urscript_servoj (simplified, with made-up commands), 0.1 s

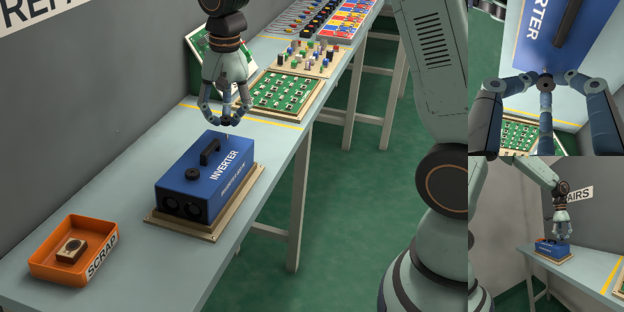R joints 16 7 105 4 57 -7, 408 -113 130, -1 0 -100, 98 -17 -1, 22, tips 0 -19 146, 16 10 145, -16 9 145. Torso joints 148. Base. Camera 48 700 613, 33 -77 -54, -92 -39 0
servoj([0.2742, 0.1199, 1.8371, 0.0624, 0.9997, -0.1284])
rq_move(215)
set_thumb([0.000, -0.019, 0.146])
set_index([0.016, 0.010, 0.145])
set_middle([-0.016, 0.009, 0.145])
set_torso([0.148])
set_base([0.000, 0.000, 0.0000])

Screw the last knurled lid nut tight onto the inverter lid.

servoj([0.2733, 0.1232, 1.8482, 0.0631, 0.9852, -0.1288])
rq_move(242)
set_thumb([0.000, -0.010, 0.142])
set_index([0.005, 0.003, 0.140])
set_middle([-0.005, 0.003, 0.140])
set_base([0.000, 0.000, 0.0001])
